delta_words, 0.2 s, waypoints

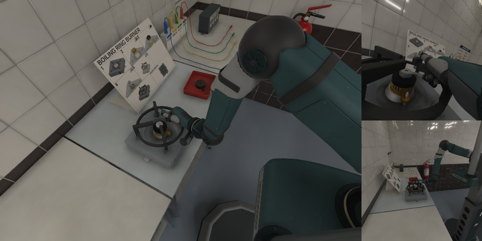R -74 626 441, -61 77 20, -30 -45 84, 0, tips 65 96 80, 22 39 69, 4 42 61. Base. Camera 705, -2 81 58, 100 3 0

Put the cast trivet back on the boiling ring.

R left 3 down 3 near 1 tipnear 1t500500500i501502491m501504493 B500500500
